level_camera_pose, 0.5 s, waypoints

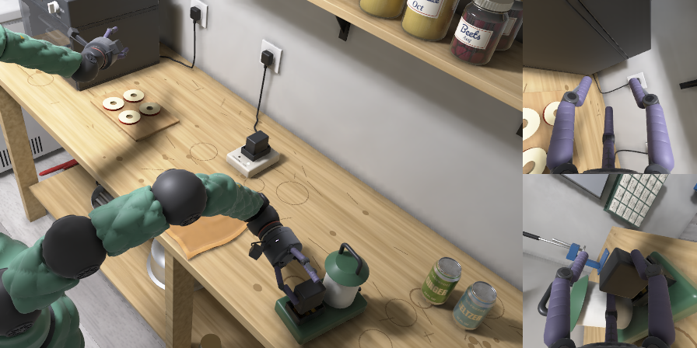R 216 920 653, 53 9 -85, -76 50 -42, 70. L -351 816 1427, 12 20 97, 2 -98 20, 63. Camera 1042, 8 67 74, 99 -12 0
R554730413553509415424550458070 L412704607512520597502402520063

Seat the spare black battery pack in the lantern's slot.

R554737413553509416424549457061 L412704607512521597502402520063
